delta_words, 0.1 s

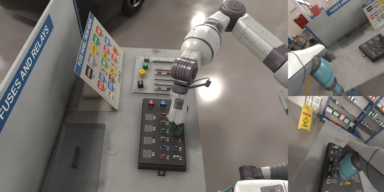R 144 844 515, -1 100 -3, -29 -3 -95, 0, tips 21 45 152, 26 73 154, 9 56 79. L 244 617 154, 0 100 0, 100 0 -4, 119, tips 22 14 152, 30 -130 154, 6 -130 154. Camera 905, 1 77 63, 100 -1 0

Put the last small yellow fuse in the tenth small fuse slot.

R left 1 up 17 away 2 tipaway 0 open 1t500498501i500499500m500500502
